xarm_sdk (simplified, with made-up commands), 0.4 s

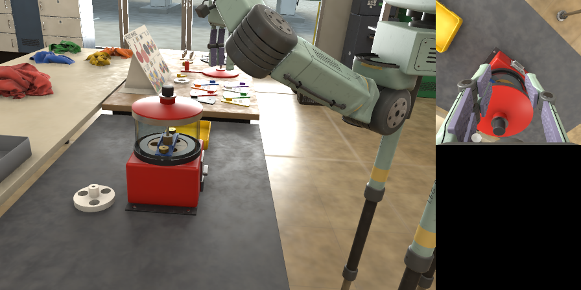R 578 -163 358, -1 0 -100, -62 78 1, 46. Base. Camera 568 794 554, 1 -91 -42, -100 -4 6
arm.set_servo_cartesian([578.3, -162.5, 358.2, 179.6, -0.4, -141.6])
arm.set_gripper_position(326)
base.move(0.0, 0.0, 0.0)

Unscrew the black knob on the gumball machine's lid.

arm.set_servo_cartesian([629.4, -133.9, 365.1, 180.0, 0.0, -178.3])
